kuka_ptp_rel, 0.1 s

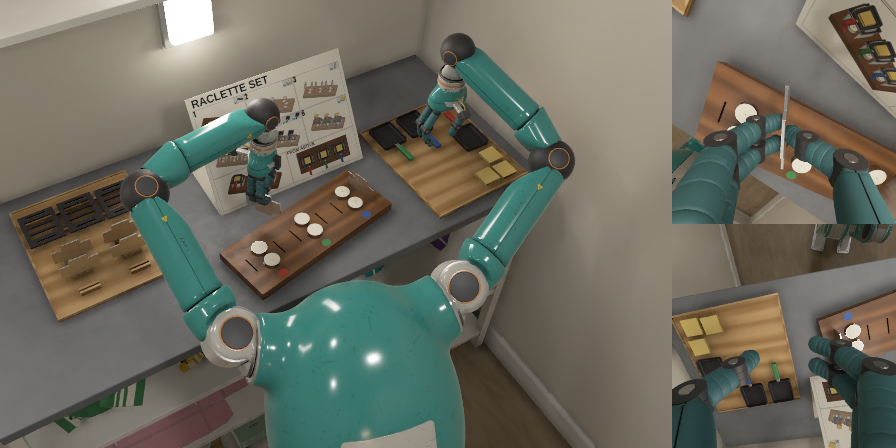R joints 155 88 -90 89 117 -115 -60, 468 -333 254, 1 0 -100, -14 99 0, 46, tips 0 -32 145, 12 31 146, -12 31 147. L joints 144 56 -89 94 -60 95 28, 485 84 138, -5 5 -100, 77 -63 -7, 0, tips 0 7 145, 12 -6 146, -12 -7 146. Torso joints 348. Base. Camera -674 304 1431, 61 -21 -76, -28 -96 4

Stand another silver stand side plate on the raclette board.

R: PTP_REL {A1 -0.05, A2 0.03, A3 -0.02, A4 0.09, A5 0.01, A6 0.07, A7 0.02}
R: GRIP(46.6)
L: PTP_REL {A1 0.01, A2 -4.37, A3 0.37, A4 -3.99, A5 -0.18, A6 0.38, A7 -2.30}
L: GRIP(0.5)
L: SET_thumb({thumb_x 0.0, thumb_y -0.3, thumb_z 1.0})
L: SET_index({index_x 0.0, index_y 0.8, index_z -1.1})
